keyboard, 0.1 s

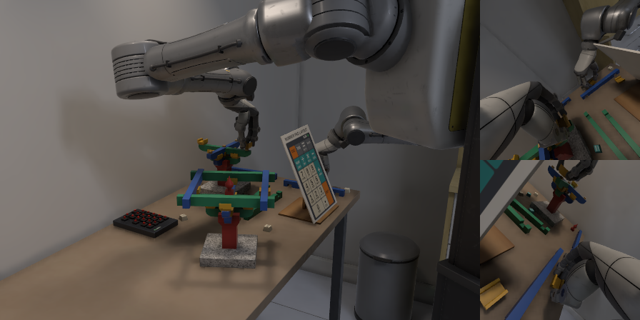R 231 492 1378, 1 100 6, -93 -1 38, 24, tips 15 29 134, 25 69 135, 6 69 136, -11 43 71. L 19 342 1303, -1 100 2, -52 2 -86, 19, tips 15 -31 134, 26 -67 135, 7 -66 135, -12 -46 61. Base. Camera 1288, 0 29 96, 100 0 0

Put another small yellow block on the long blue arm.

R> x17 index 0 -1 0 middle 0 -2 0 L> f2 x15
